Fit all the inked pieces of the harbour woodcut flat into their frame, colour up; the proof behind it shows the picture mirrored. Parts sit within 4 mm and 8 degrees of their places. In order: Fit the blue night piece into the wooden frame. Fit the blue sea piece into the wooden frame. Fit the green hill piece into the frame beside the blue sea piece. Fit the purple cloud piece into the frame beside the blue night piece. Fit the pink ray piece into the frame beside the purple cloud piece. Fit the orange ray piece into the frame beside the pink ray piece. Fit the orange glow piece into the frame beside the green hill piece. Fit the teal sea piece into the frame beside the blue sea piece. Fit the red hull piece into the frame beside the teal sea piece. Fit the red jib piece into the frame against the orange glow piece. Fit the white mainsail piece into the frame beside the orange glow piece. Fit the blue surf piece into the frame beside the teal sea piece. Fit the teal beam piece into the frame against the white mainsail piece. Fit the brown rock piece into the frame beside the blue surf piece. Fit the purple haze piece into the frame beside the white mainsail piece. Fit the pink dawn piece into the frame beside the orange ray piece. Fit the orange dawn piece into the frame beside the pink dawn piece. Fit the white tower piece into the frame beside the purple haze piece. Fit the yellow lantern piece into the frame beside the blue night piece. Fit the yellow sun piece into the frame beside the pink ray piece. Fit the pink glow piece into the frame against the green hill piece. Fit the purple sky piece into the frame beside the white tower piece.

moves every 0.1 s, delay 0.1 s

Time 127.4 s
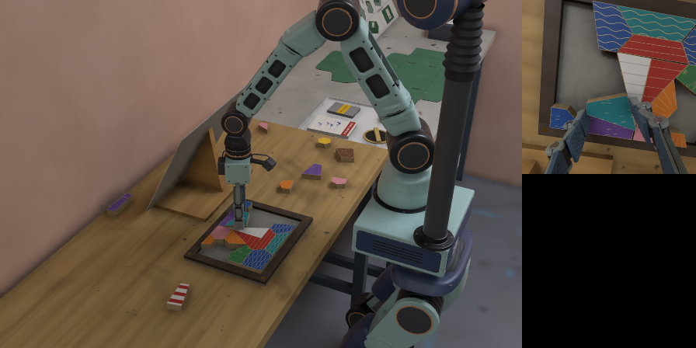C532 R485762611499600500497500400061e540625601

R500500500501500500506
hold
hold
hold
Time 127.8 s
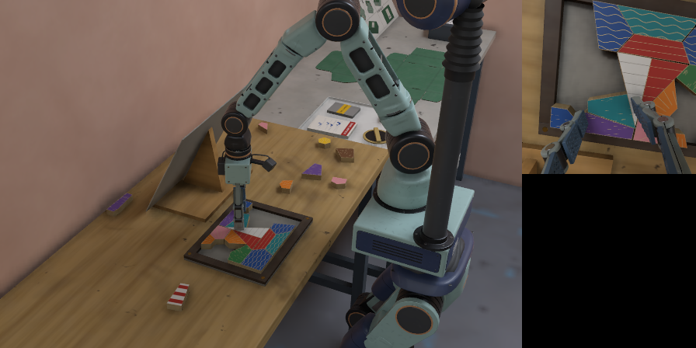C532 R485762611499600501497501400067e540625601

hold
R502490502500500500504
R506480507
R517479519500501500500
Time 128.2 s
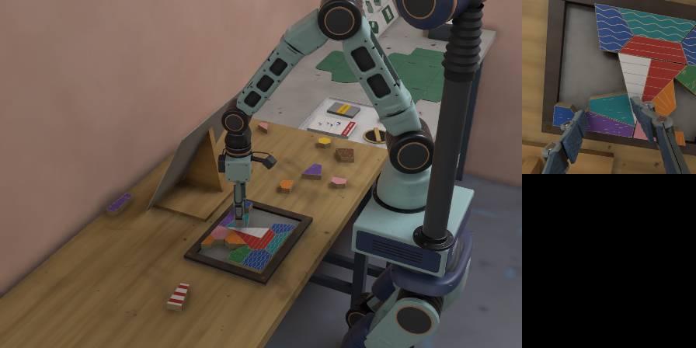C532 R485759612499600501498501400070e542624600

R528485531
R534491538
R535496539499501500500
R535499539
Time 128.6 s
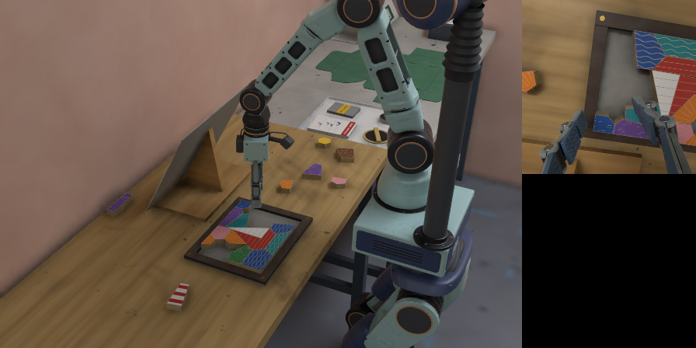C532 R498753626499600501496501400071e553619604

R535500540
R536500539501501499500
R537500540
R536500540500501499500
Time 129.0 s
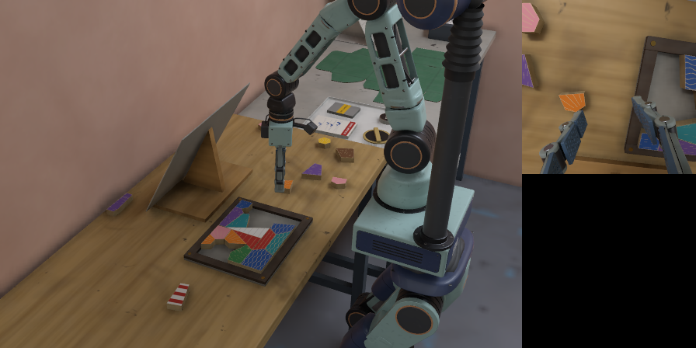C532 R513753643499600500495500400071e560617609

R535500539500501499500
R536500540e503501510
R536500540
R535500539501501499500
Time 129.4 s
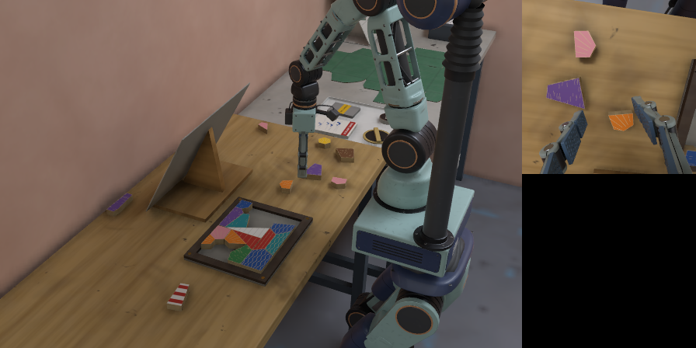C532 R529753661499600500494500400071e563617615

R537500539
R535500539500501499500
R535501540
R536502539
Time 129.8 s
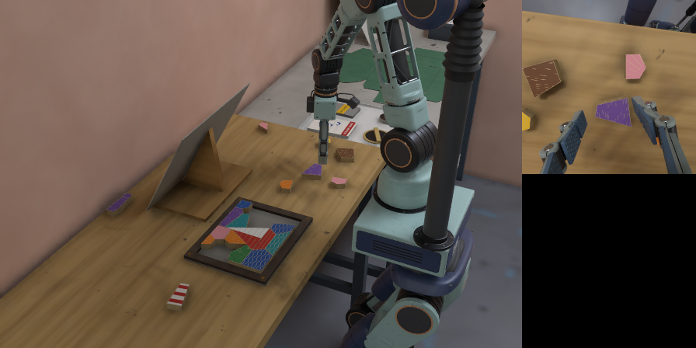C532 R544753679500600499493499400071e564618622

R535502537501501500500
R530502533
R525504528
R518506520
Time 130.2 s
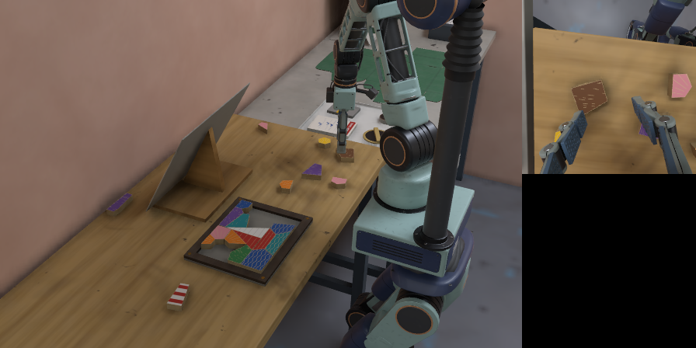C532 R558754694499600499492499400071e565622632

R511507513
R505504506
hold
hold
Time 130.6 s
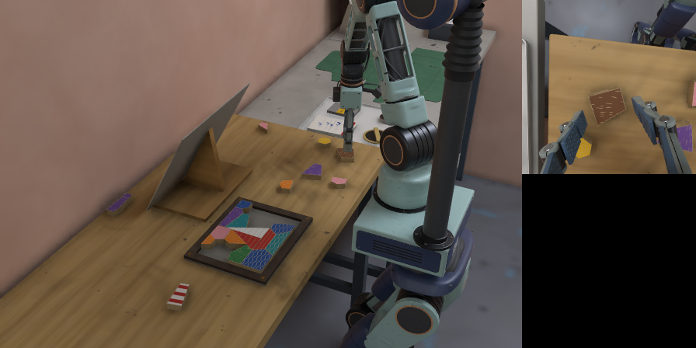C532 R562756699500600500492500400071e566624638

hold
R499507501
R498514502
R497516501
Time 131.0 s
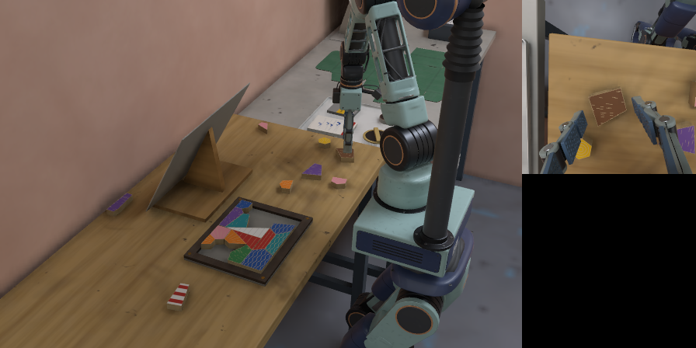C532 R562758700500600500492500400071e565625639

R498515500
R500513500
R500510500
R500505500
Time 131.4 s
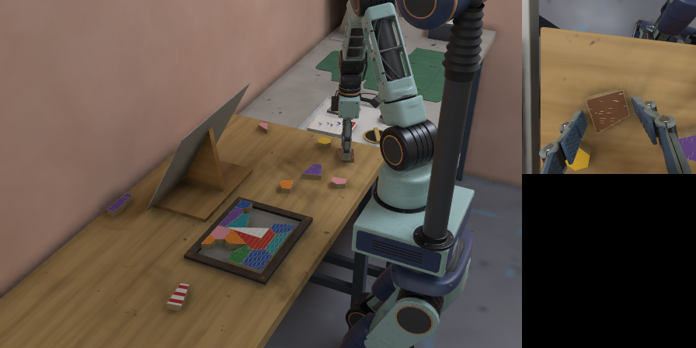C532 R561764700500600500492500400071e564628643

hold
R500500500
hold
R500500500500499500478
R500500500
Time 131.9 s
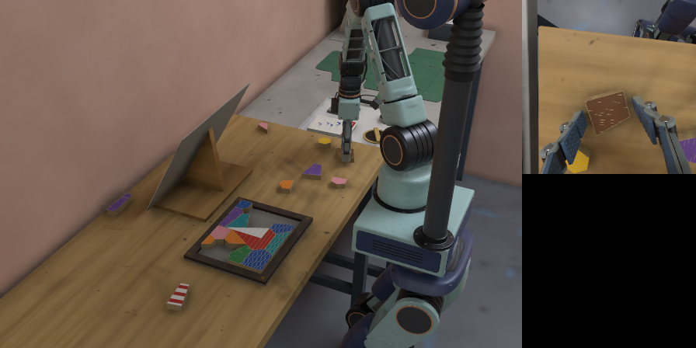C532 R561765700500600500492500400071e564628644

hold
hold
hold
hold
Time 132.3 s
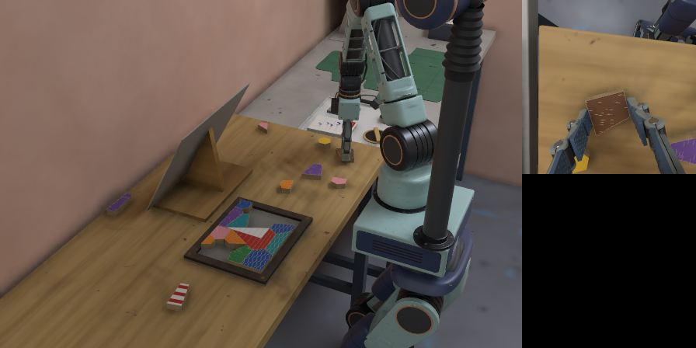C532 R561765700500600500493500400054e564628644

R500498500500500500494
R499489498500499500500
R496480494500497500500
R489479480500493500500
R481485466500488500500
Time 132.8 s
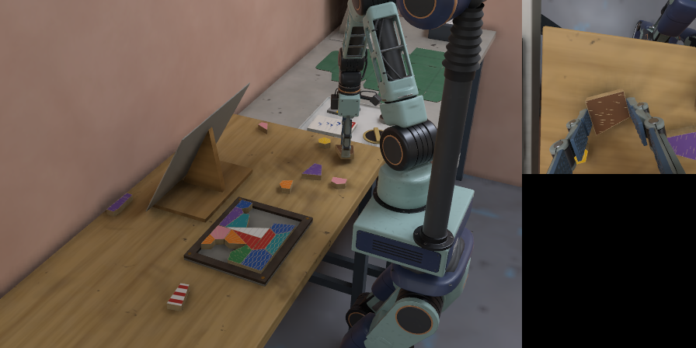C532 R561760699500600500495500400054e565626640

R476490457500485500500
R475495455499484500500
R475498455499483500500
R476499456499482500500
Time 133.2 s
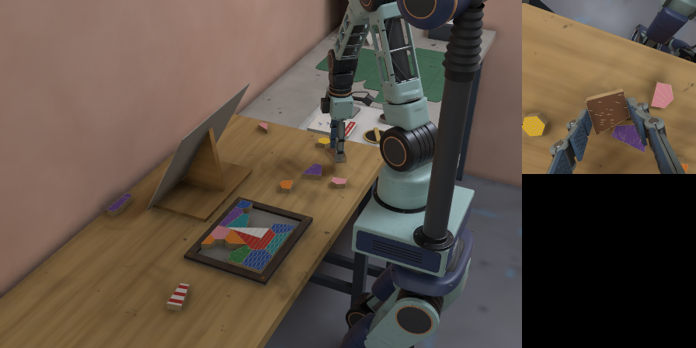C532 R551756681500600501516501401054e567619626

R477500458499482500500
R477500458499482500500
R477500459499482500500
R477500459499482500500
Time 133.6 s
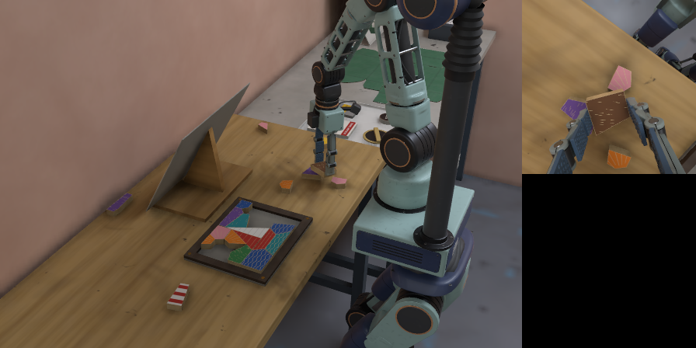C532 R541756662500600501543501410054e569616617

R477500458499482501500
R476500458499482501500
R477499457499482500500
R476500456499482500500
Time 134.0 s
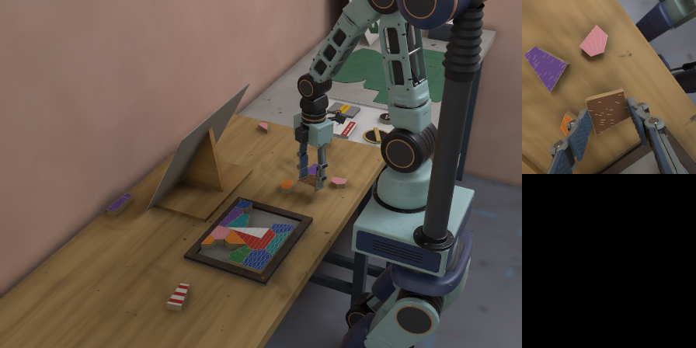C532 R531756644500600501566501425054e570615610

R475500456499483501500
R476500456499484501500
R479501461499487500500
R482502467499490500500
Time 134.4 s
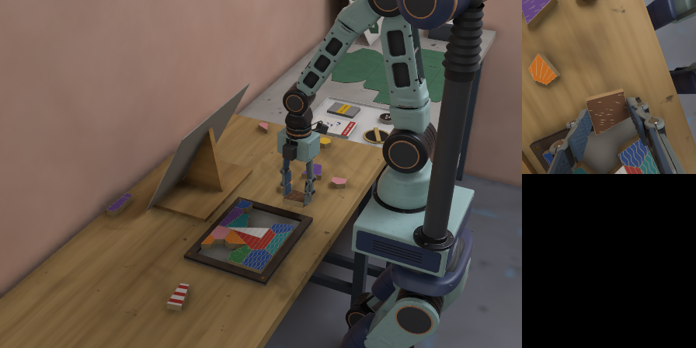C532 R521756624500600501583501445054e569614606

R486502477499493501500
R491502485499496501500
R495501492499498500500
hold
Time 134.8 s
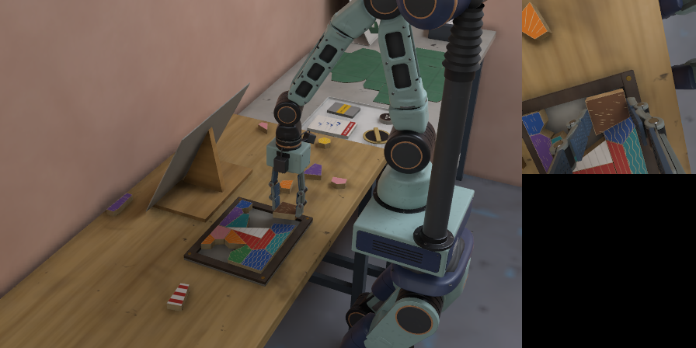C532 R515756613500600501589501455054e565615604

hold
hold
R501502501500499500500
R501505501
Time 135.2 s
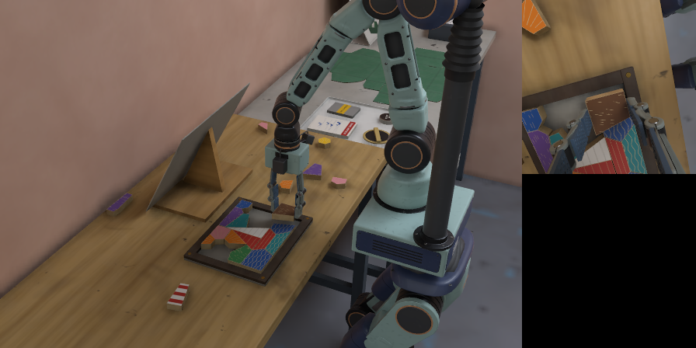C532 R515756612500600500589500455054e565615604

R501506501
R500505501
R500505500
R500506500
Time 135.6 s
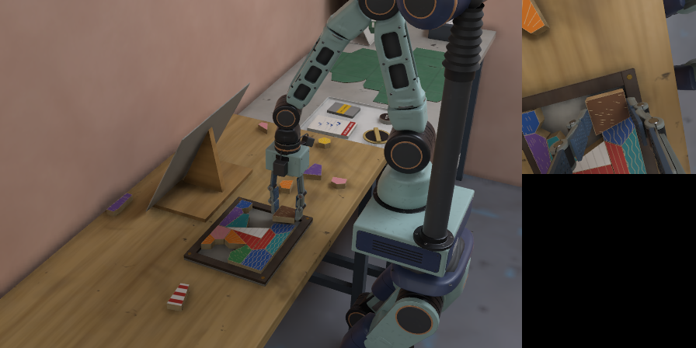C532 R515759613500600500590500456054e563616605

R500507500
R501507500
R503507500
R504506499
